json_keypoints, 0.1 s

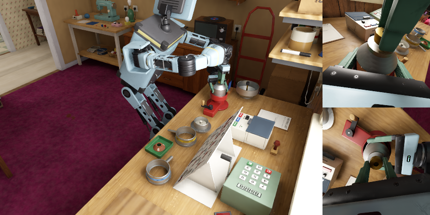R 531 -39 952, 0 -1 -100, -61 80 0, 35. L 536 -47 882, 49 -81 -33, -85 -52 1, 85. Base. Camera 790 -1383 1687, -38 72 -58, 90 44 -3
{"right": {"points": [531.3, -38.5, 1072.4, 547.4, -61.3, 952.5, 514.1, -17.5, 952.3]}, "left": {"points": [477.1, 49.9, 921.3, 490.7, -74.3, 882.1, 580.6, -19.8, 881.3]}, "base": [0.0, 0.0, 0.000]}

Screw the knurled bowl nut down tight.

{"right": {"points": [531.9, -38.2, 1072.0, 542.4, -53.9, 952.0, 520.0, -24.4, 951.9]}, "left": {"points": [477.1, 49.8, 916.9, 497.2, -70.4, 877.1, 574.0, -23.6, 876.3]}, "base": [-0.1, -0.1, 0.000]}
